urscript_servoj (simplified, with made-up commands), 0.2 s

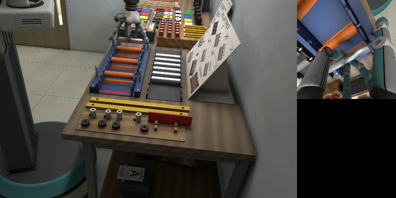R joints -11 36 112 -7 33 -52, 530 78 879, -2 -7 -100, 37 93 -7, 23, tips 0 -21 146, 99 -33 140, 10 16 145, -10 16 145, -91 -30 145. Torso joints 728. Base. Camera 221 -1242 1425, 26 78 -56, 96 -27 6
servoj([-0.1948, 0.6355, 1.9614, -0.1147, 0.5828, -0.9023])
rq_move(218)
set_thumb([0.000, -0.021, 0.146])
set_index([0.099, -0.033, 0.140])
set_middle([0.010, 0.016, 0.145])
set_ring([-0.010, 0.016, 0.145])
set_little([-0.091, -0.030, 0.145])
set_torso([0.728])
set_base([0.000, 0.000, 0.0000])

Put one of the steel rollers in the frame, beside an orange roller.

servoj([-0.1937, 0.6462, 1.9609, -0.1143, 0.5727, -0.9032])
rq_move(242)
set_thumb([0.000, 0.000, 0.133])
set_index([0.100, -0.033, 0.140])
set_middle([0.009, -0.001, 0.138])
set_ring([-0.009, -0.002, 0.137])
set_little([-0.090, -0.029, 0.145])
